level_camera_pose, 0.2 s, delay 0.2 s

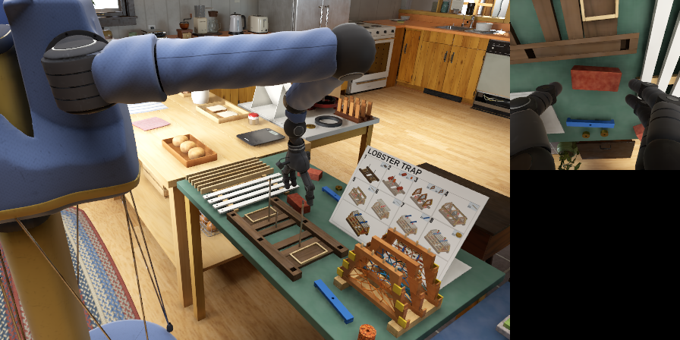R 176 726 1261, 13 99 6, -42 0 91, 115, tips 0 -70 177, 15 68 178, -15 68 178. Camera 1575, 1 45 89, 100 -1 0
R544681565513599506458500591115t500500500i500500500m500500500

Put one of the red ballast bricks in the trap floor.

R543688565513599506457501590116t500499500
